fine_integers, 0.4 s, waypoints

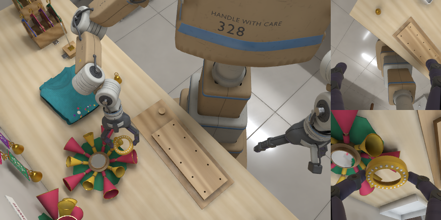R 316 -365 112, 34 13 -93, -21 98 7, 62, tips 0 -38 145, 0 40 146. L 400 91 425, 0 0 -100, 0 -100 0, 126, tips 0 75 146, 0 -74 147. Base. Camera 658 -201 1130, -43 -2 -90, -9 100 2
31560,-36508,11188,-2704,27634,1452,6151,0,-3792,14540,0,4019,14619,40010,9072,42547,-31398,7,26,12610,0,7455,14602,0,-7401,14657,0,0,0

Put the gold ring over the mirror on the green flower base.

36209,-44218,9669,-6921,26702,1466,4643,0,368,12891,0,-1921,11732,39995,9087,42557,-31410,5,13,12610,0,7455,14602,0,-7401,14657,-1,0,1
